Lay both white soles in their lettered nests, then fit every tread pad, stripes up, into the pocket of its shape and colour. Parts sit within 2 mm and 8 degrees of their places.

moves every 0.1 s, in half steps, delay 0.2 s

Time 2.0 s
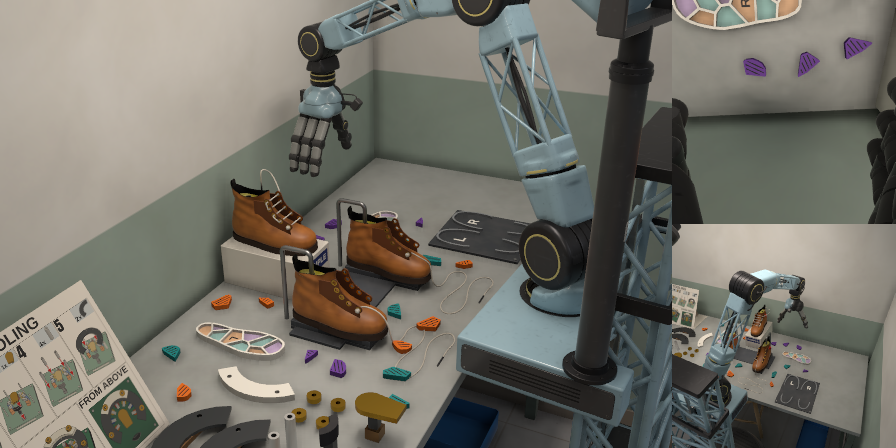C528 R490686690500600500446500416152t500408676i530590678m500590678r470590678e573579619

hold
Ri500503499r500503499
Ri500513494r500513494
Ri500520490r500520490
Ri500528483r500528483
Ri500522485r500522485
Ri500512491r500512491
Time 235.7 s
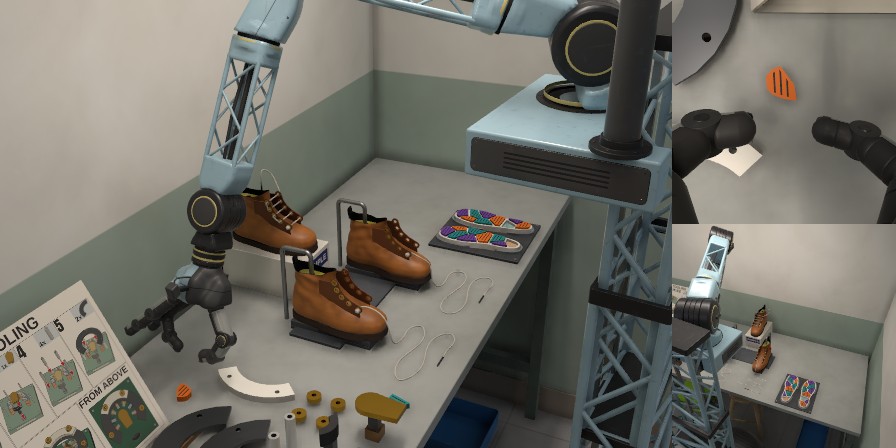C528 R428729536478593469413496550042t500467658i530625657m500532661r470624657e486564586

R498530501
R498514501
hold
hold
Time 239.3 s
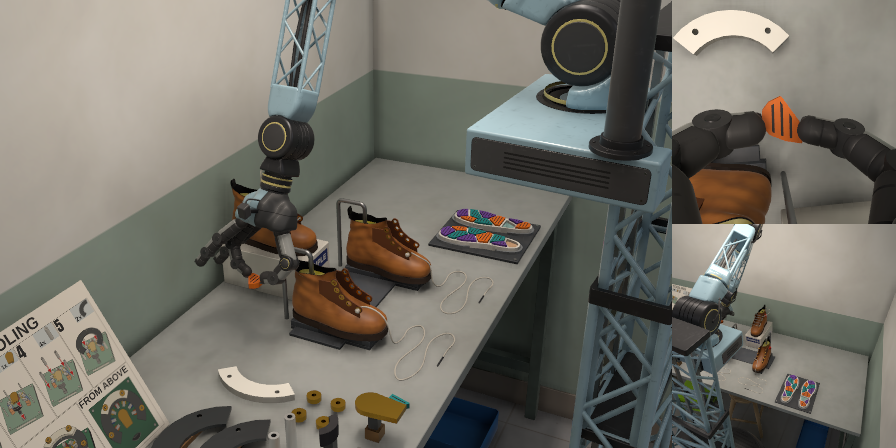C528 R463697574474592470416494553023t500474658i530612667m500520660r470612667e515528629

R591432582
R590450580499498498500
R590464580
R591480578
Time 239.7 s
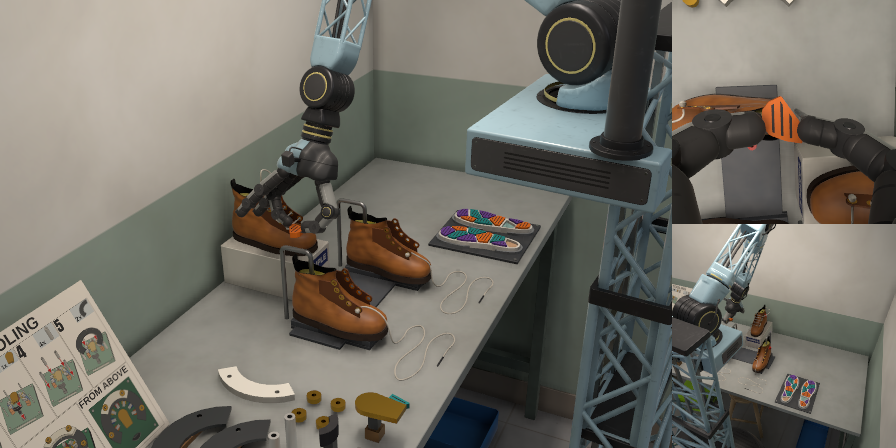C528 R483682591475592470415494553023t500474658i530613667m500520660r470613666e539513642

R592494575
R593500572
R592502568
R591500566
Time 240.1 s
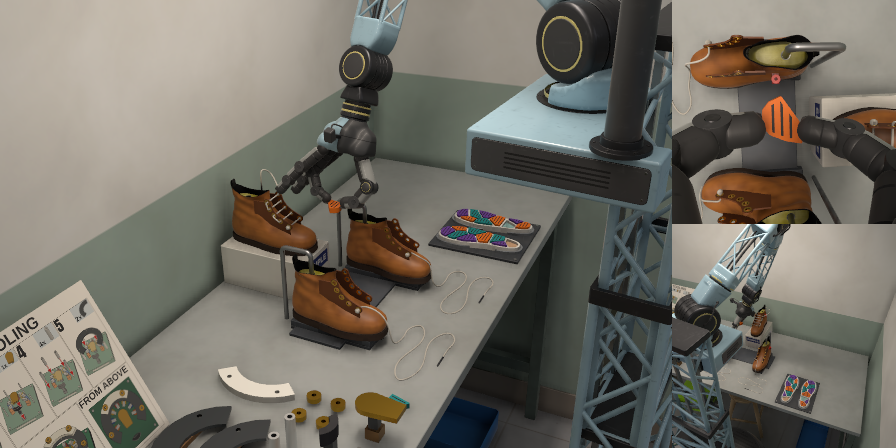C528 R502679607475592469415494553023t500474658i530613667m500520660r470613666e559510655

R592500563
R594502562
R594504562
R595510560
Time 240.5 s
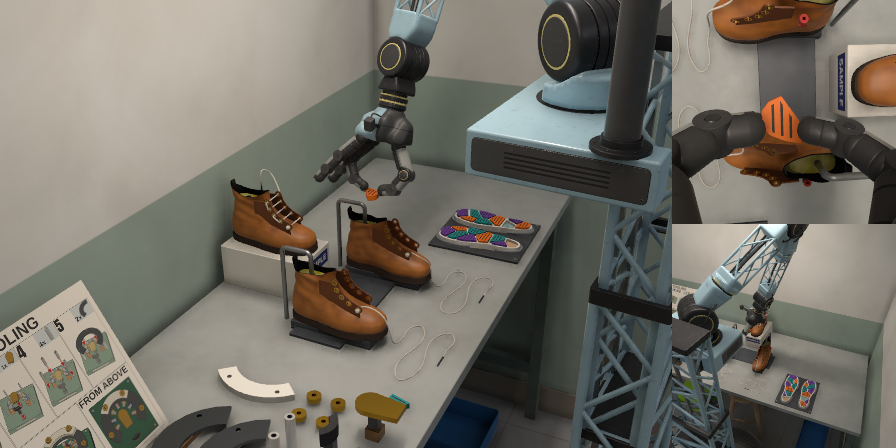C528 R521679620475592469415494553023t500474658i530613667m500520660r470613666e580509663

R594520558
R592538559
R589552563
R594566558
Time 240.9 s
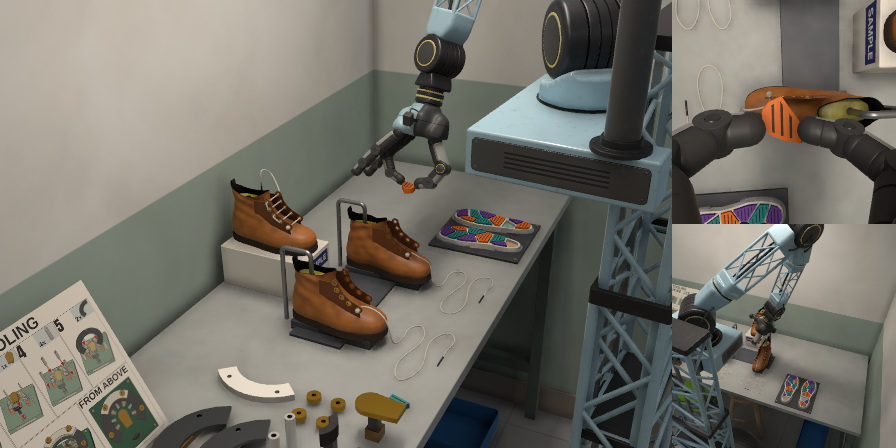C528 R541684633475592469415494553023t500474658i530613667m500520660r470613666e600513670

R602576551
R604584548
R603588550
R602588551
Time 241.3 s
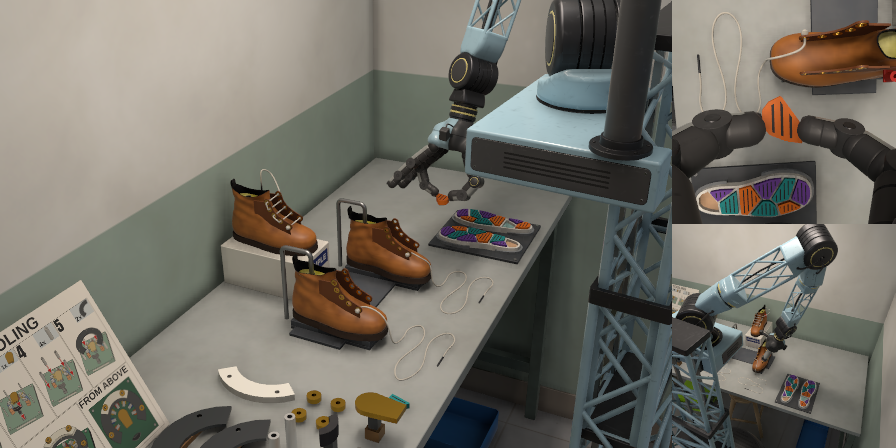C528 R562699644474591469415494553023t500474658i530613667m500520660r470613666e617527680

R602588551
R604584552e571572518
R604580552e572566510
R595568548e570558502
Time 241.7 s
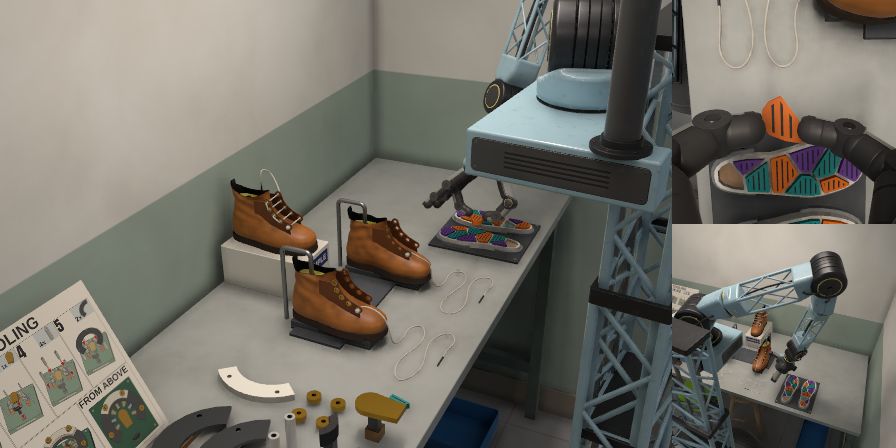C528 R583718655474591468415494553023t500474658i530613667m500520660r470613666e635544685

R582558541e564550496
R557542528e542536497
R530528513e519524501
R510512506e499508503
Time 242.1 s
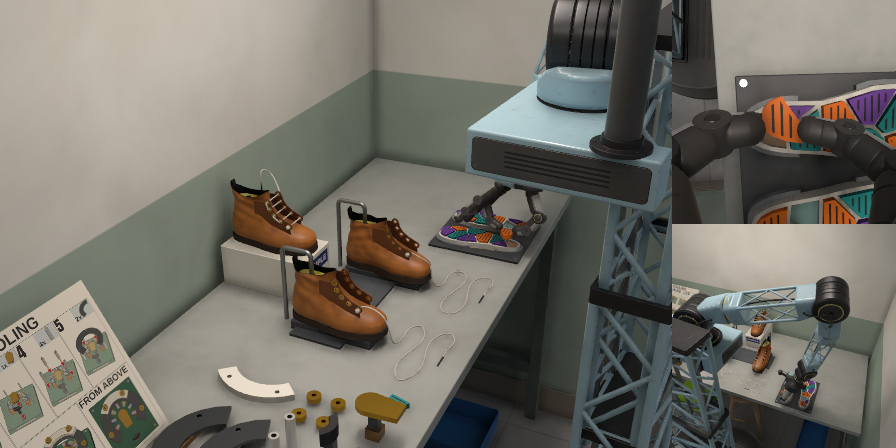C528 R600730664474591469415494553023t500474658i530612667m500520660r470613666e650556685

Re492500502
hold
hold
R500506500
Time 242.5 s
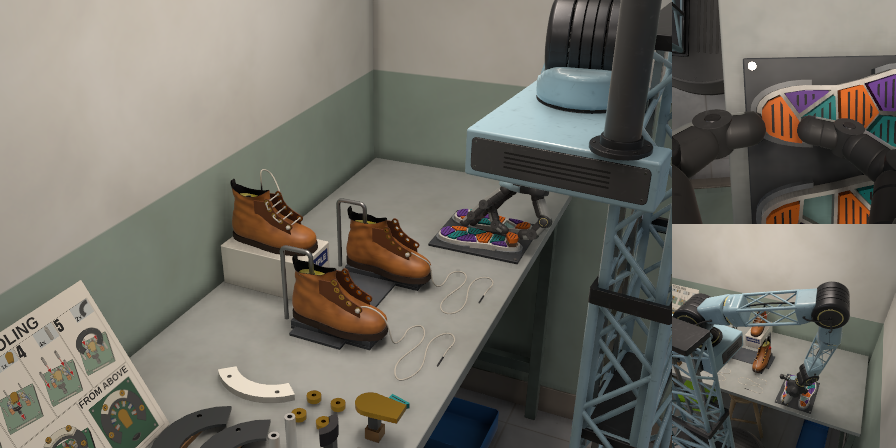C528 R602732664475592469415494553023t500474658i530612667m500520660r470613666e650557685

R500510500500498500500
R499510498
R499508498
R499506498
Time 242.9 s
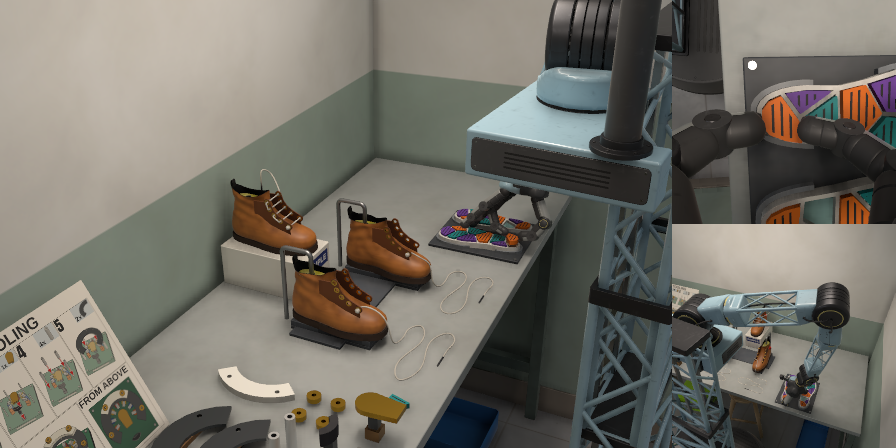C528 R602733664475592469415494552023t500474658i530612667m500520660r470613666e649558685

R500504500
hold
hold
hold
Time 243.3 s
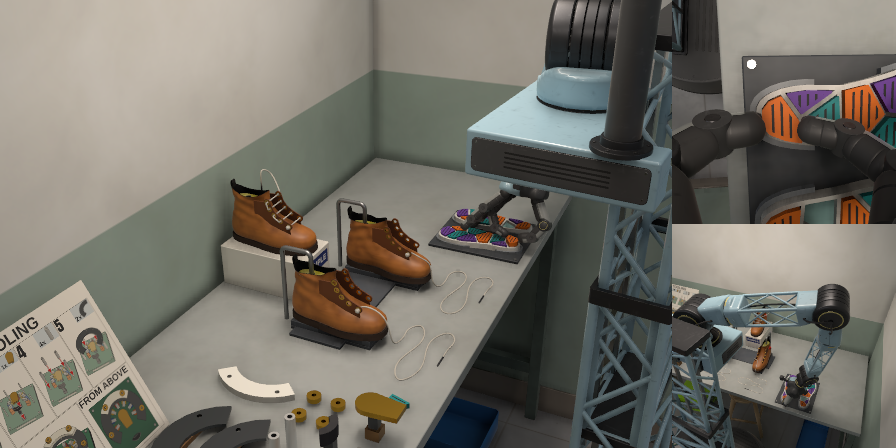C528 R602734664475592469415494552023t500474658i530612667m500520660r470614666e650559686

hold
R499502498t500501500m500498499
Rt500501500m500499500r500499500
R500502500t500499500m500501500r500499500
Rr500500501
Rt500498500m500502500r500499501
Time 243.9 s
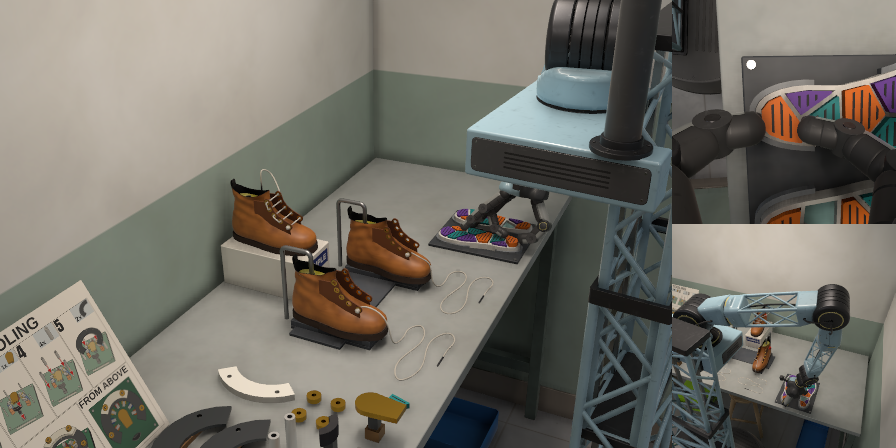C528 R602735664475592469415494552023t500474658i530612667m500520661r470614665e650559686

R500498500t500498500m500502500r500499501
R499488498t500495500i500501499m500506500r500499500
R499476498t500492500i500506495m500509499r500505496
R490458499i500509493m500509500r500508493
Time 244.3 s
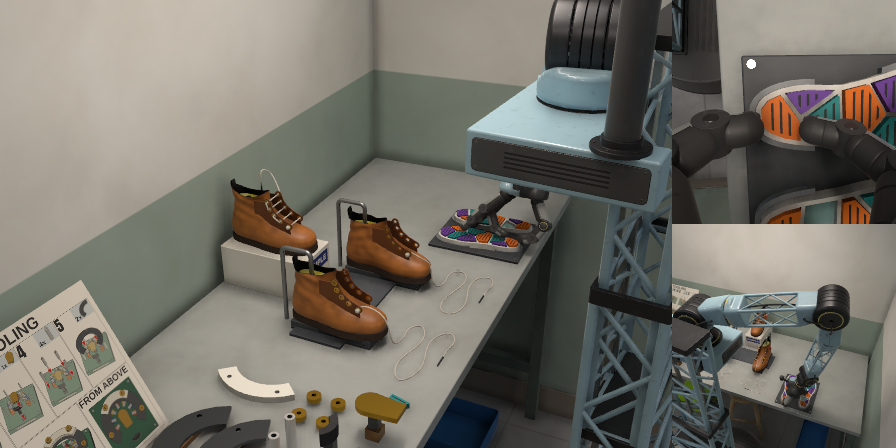C528 R602734664475592469415494552027t500472658i530613667m500522661r470614665e650558685

R477442496502502499500t500496500i500509493r500509493
R442426486503504496500i500507495m500503500r500506495
R408414478503504496500r500504497
R381406467505504497500i500502498
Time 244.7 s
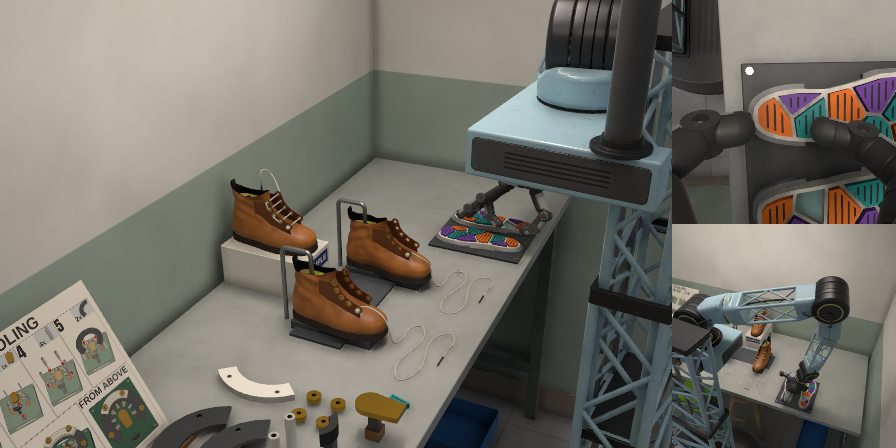C528 R598725664475592470415494553042t500466658i530621660m500531660r470622659e644547683

R372404459505506497500
R373404452505508497500i500503497
R374406451505508497500
R383414446505508497500
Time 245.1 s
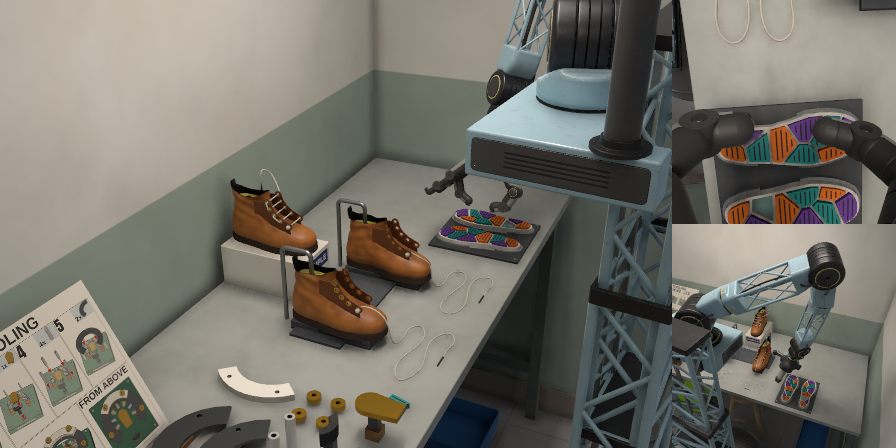C528 R574705657477594475417495556043t500465658i530622660m500532660r470625657e618526679

R391426444503508498500
R405446443503506498500
R413462443503506498500
R422478442503506498500
